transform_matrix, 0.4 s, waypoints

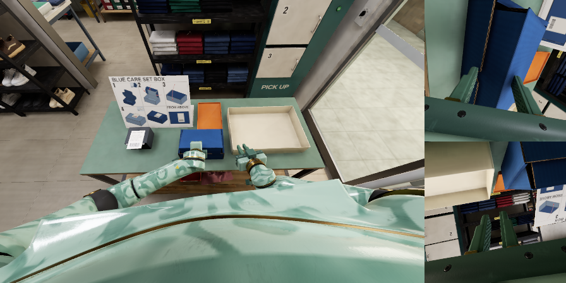R 363 -180 970, 88 9 -47, -11 99 -1, 16. L 406 20 912, 61 -6 -79, 79 -8 61, 56. Base. Camera 86 -8 1546, 49 -6 -87, -13 -99 0
right matrix: -0.463 -0.110 0.880 0.363 -0.060 0.994 0.093 -0.180 -0.884 -0.010 -0.467 0.970; gripper: 0.016
left matrix: 0.096 0.787 0.610 0.406 0.995 -0.078 -0.056 0.020 0.004 0.612 -0.791 0.912; gripper: 0.056
base: 0.000 0.000 0.000

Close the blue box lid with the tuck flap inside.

right matrix: -0.462 -0.109 0.880 0.363 -0.060 0.994 0.092 -0.180 -0.885 -0.011 -0.466 0.970
left matrix: 0.096 0.860 0.501 0.393 0.995 -0.084 -0.047 0.021 0.001 0.503 -0.864 0.889; gripper: 0.055
